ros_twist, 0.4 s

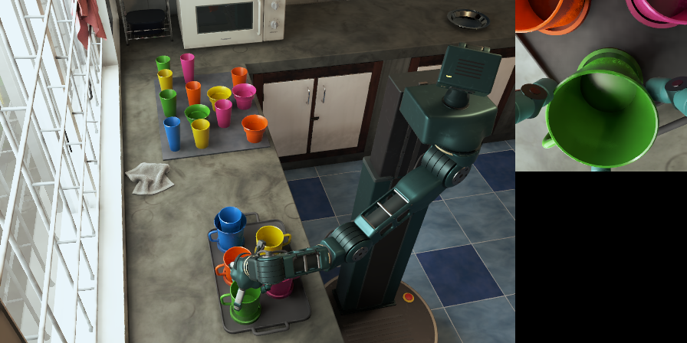R 168 -581 112, -12 -6 -99, 88 45 -13, 82, tips 0 -49 152, 43 25 152, -43 25 152. Base. Camera 969 -734 1375, -70 16 -69, 21 98 1

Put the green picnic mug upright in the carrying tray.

twist: {linear: {x: -0.001, y: -0.001, z: -0.055}, angular: {x: -0.01, y: 0.03, z: 0.00}}
gripper: {position: 0.068}
thumb: {thumb_x: 0.000, thumb_y: 0.000, thumb_z: 0.000}
index: {index_x: 0.000, index_y: 0.000, index_z: 0.000}
middle: {middle_x: 0.000, middle_y: 0.000, middle_z: 0.000}
cmd_vel: {linear: {x: 0.000, y: 0.000}, angular: {z: 0.000}}
